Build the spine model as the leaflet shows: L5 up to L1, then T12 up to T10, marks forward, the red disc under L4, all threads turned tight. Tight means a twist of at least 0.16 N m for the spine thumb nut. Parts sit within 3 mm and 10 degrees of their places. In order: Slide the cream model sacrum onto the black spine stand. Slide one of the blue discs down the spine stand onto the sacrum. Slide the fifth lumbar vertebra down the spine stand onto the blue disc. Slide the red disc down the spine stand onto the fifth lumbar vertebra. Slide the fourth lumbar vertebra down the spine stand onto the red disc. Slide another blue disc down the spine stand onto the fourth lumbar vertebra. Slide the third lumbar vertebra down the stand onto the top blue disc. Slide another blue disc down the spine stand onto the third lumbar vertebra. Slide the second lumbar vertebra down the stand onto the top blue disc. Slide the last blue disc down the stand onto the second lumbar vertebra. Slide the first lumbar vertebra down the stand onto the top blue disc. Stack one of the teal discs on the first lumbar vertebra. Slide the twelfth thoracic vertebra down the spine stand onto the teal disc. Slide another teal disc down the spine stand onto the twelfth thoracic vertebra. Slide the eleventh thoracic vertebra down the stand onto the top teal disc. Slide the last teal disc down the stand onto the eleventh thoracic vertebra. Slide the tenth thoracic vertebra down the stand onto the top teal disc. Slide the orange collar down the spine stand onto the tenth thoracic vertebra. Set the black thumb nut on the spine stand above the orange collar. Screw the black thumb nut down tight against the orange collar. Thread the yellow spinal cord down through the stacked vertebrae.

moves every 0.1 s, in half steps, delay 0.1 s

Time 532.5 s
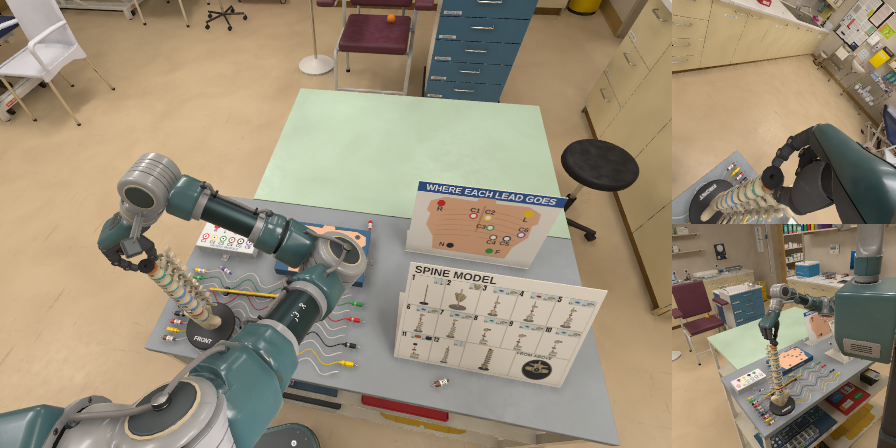C554 R396643332500600500401500490008t509530625i525562626m506545569r490542561l478541555e490632320

Rt511516494
R498500499i497485495
Rt506518494
Rt500499499i497502500
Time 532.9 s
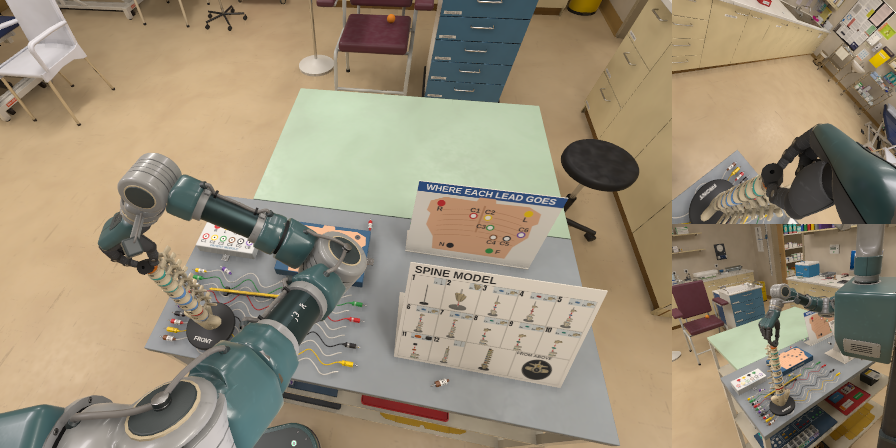C554 R396644332500600500401500490011t519529624i517565625m506545570r490542562l478541555e490632320

Rt499495500i498505500
Rt498494500i498505500
Rt495496500i503504500
Rt488500500i510500500
